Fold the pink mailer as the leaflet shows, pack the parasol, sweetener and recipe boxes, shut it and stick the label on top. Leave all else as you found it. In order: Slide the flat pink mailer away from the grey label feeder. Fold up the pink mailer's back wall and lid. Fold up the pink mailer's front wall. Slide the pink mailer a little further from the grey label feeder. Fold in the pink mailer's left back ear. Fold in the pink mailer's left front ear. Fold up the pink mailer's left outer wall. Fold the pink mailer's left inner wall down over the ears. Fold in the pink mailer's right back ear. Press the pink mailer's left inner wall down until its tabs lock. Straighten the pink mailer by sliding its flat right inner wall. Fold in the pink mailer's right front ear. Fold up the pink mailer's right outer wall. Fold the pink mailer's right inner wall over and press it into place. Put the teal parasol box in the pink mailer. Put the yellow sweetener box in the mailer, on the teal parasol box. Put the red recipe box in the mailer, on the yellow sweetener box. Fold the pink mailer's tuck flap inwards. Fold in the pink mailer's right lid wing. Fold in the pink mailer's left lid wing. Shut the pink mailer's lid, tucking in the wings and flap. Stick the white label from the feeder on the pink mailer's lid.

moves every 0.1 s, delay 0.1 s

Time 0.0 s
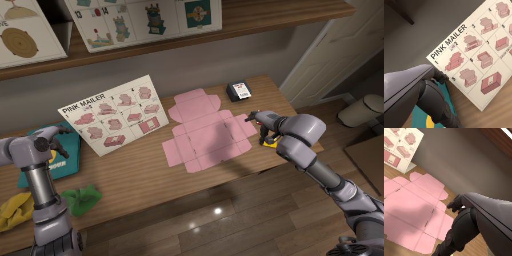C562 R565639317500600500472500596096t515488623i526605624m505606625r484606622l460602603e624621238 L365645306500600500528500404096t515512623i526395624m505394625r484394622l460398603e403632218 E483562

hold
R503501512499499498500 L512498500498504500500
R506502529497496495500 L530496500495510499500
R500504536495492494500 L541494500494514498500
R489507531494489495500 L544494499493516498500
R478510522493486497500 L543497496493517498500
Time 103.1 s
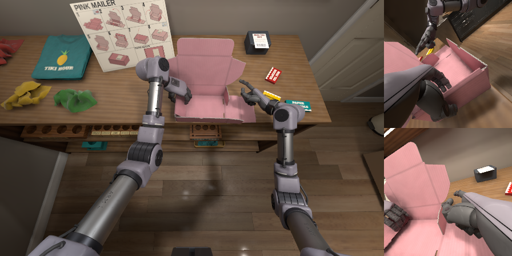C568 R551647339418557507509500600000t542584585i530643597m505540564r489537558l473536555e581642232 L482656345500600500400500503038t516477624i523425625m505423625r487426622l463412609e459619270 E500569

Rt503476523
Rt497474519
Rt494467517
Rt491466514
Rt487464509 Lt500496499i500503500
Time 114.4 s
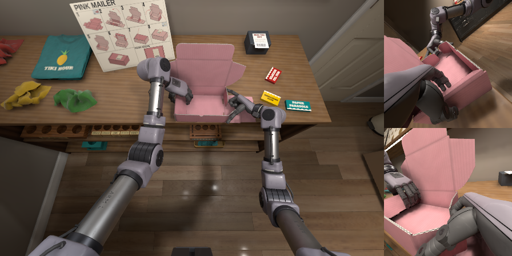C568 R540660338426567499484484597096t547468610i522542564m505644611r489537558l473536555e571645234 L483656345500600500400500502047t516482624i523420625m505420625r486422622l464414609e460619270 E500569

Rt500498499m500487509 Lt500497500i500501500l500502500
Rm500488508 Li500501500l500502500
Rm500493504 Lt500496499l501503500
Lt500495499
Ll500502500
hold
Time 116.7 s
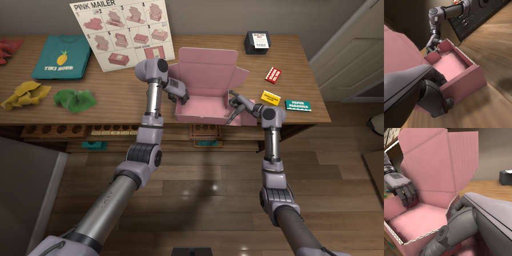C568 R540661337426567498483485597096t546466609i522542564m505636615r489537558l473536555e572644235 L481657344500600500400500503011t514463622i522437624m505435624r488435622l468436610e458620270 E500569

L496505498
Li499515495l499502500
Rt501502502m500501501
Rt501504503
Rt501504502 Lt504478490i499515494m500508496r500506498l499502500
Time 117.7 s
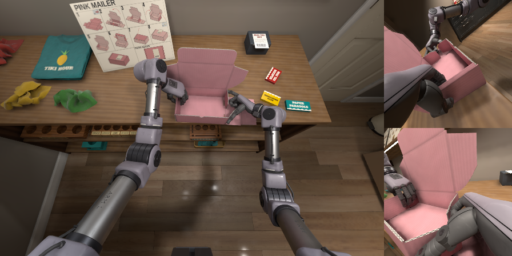C568 R540661338426567498483485597096t546469611i522542564m505637615r489537558l473536555e572644235 L480658344500600500400500503009t515461621i522438624m505437624r488436622l469437609e457620270 E500569

Rt500499499m500497502 L496505499499500488500l498501500
Rm500495502 L494505499499499484500r500505498l498502500
Rt501501500m500494503 L494505498499499483500m500508497l499503499
Rt501503502 L494505498500499483500t504481492l499504499
Rt501503502m500497503 L494505499500499484500t504483493i499515494m500509496l499504499
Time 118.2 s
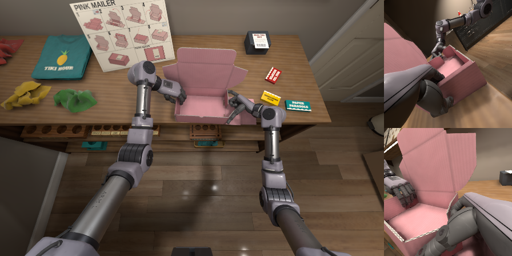C568 R540660338426567498483485597096t546467610i522542564m505635616r489537558l473536555e571644235 L479658344520598499402520503008t515459620i522437625m505436624r488436622l468435610e449622269 E500569

L495501499499499489500t504484494l499505499
L496496500499499494500l499505499
Lt503485495l499505499
L500497501501498498500l499504499
Rt500497498m500500499 Ll499504499
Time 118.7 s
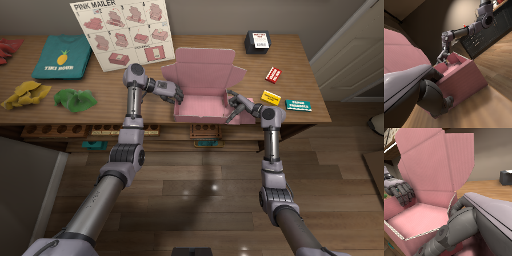C568 R539660338426567498483484597096t547470611i522542564m505636616r489537558l473536555e571644235 L477657344534594498406534504007t515459620i522438625m505437624r488436622l468434609e443623270 E500569

Rt500498498 Ll499504499
Rt500498499 L501502501500499503500l499504500
Rm500499501 L503504501501499508500l499503500
Rt500501501m500497503 L504506500501499511500l499503500
Rt500499499m500496504 L504507499501499511500l499504499
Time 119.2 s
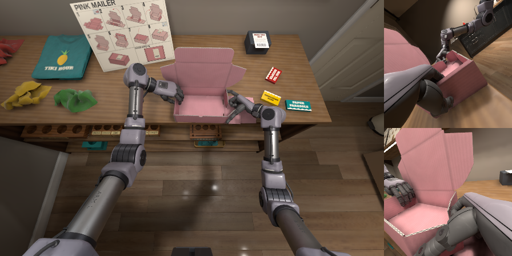C568 R539661338426567498483485597096t548470612i522542564m505638614r489537558l473536555e571644235 L478658344529596499404529503007t516460621i522438624m505437624r488436621l468434609e445623269 E500569

L503507499500499507500i499513495m500508496l499504499
Ll499503500
Rt500499499m500498501 Lt502484494r500503499l498502500
Ll498502500
Rt501501501m500498500 Ll498502500
L500505499499500495500l498502500
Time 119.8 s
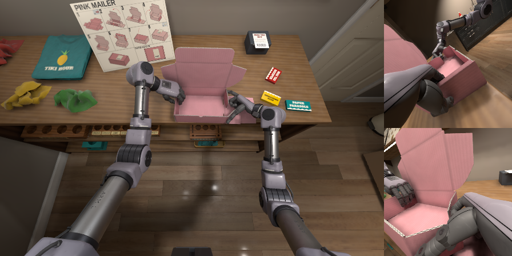C568 R539661338426567498484485597096t547467609i522542564m505638615r489537558l473536555e571645235 L478658344519598500402519503006t516460621i522439624m505438623r488437621l468436609e449622269 E500569

Rm500496501 L499503499499500491500l498502500
Rt500499500m500496503 L497501499499499489500l498503500
L497499499500499488500l498503499
L497497500500499488500t502485494m500508496r500504499l499504499
Rt499493496m500496504 L497496500500499489500l499504499
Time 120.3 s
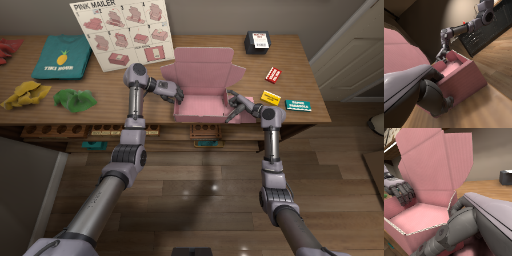C568 R539660337426567498483485597096t548474613i522542564m505639614r489537558l473536555e571644235 L477657344532595499405532503006t515460621i522439624m505438623r488437621l468435609e444623269 E500569

Rt499494496m500494505 L498496501500499492500l498504499
Rt499494496m500491507 Ll498504499
Rm500489507 L500499501l498503500
Li500512496r500504498l498503500
Rm500493503 Li500511496l498504500
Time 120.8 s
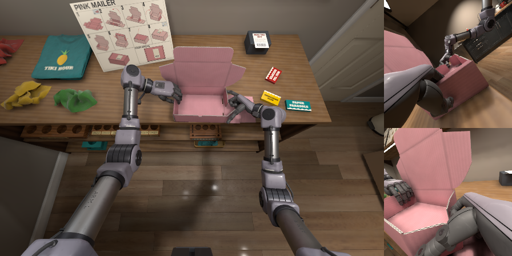C568 R539660338426567498484484597096t547467609i522542564m505636617r489537558l473536555e571644235 L477656344541591498409541503007t515461621i522439624m505438623r488437622l468433609e440623269 E500569

Rt500502501m500497501 Ll499504499
Rt500502502m500499499 Li500511495l499504499
Rt500503502m500501498 Li500511495r500504499l499504500
L501500501501499499500r500504499l499504500
L502502500500499503500i500511496r500504499l499504500
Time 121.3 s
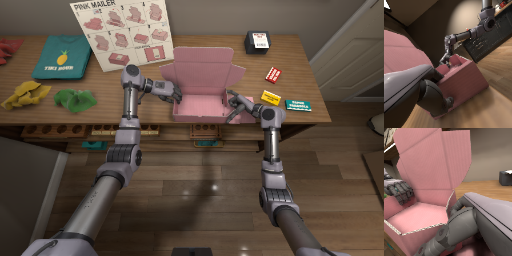C568 R539661338426567498484484597096t547470611i522542564m505636615r489537558l473536555e571645235 L477656344541591498409541503007t515461621i522439624m505438623r488437621l468433609e440623269 E500569

L503503500500499507500i500511496r500504498l499504499
Rt500499500m500499503 L504504500501499509500i500511496l499504499
Rm500495506 L504505500501499510500i500511496l499503500
L504506499500499511500t503482493i500513495m500510495r500503499l498502500
Rt500498499m500493505 L504508499500499510500r500503499l498502500
